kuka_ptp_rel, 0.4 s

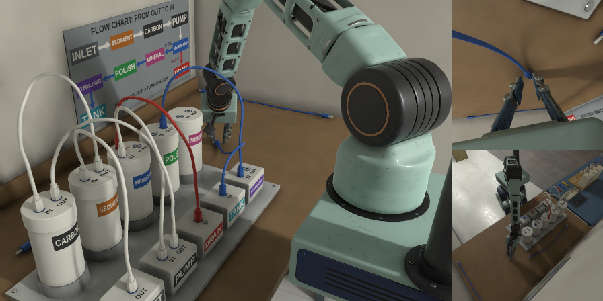R joints 29 61 -6 89 -85 11 -67, 555 -424 23, 27 -47 -84, 88 48 2, 26. Torso joints 432. Base. Camera -51 606 626, 43 -77 -48, -87 -50 1

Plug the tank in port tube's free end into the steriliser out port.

PTP_REL {A1 1.34, A2 0.04, A3 1.54, A4 -0.07, A5 2.38, A6 1.71, A7 -3.56}
GRIP(26.0)
